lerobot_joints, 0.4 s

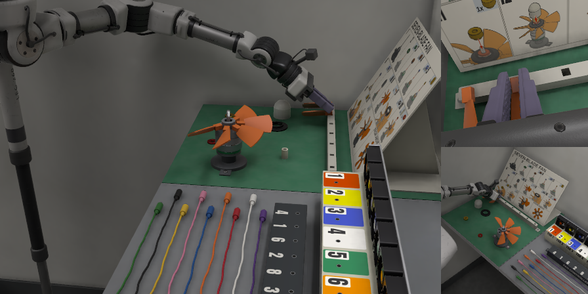R joints -64 92 106 75 -78 -26 157, 951 281 876, 77 0 -63, 0 -100 -1, 11. Torso joints 628. Base. Camera 909 -1207 1437, -15 90 -42, 99 16 -1
{"j1.pos": -63.7, "j2.pos": 91.5, "j3.pos": 106.1, "j4.pos": 74.9, "j5.pos": -77.5, "j6.pos": -25.9, "j7.pos": 157.4, "grip.pos": 10, "t1.pos": 627.5, "forward.pos": 0.0, "left.pos": 0.0, "turn_left.pos": 0.0}

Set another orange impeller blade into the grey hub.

{"j1.pos": -64.6, "j2.pos": 93.1, "j3.pos": 105.1, "j4.pos": 76.8, "j5.pos": -77.7, "j6.pos": -27.3, "j7.pos": 156.5, "grip.pos": 0, "t1.pos": 627.6, "forward.pos": 0.1, "left.pos": -0.1, "turn_left.pos": 0.0}
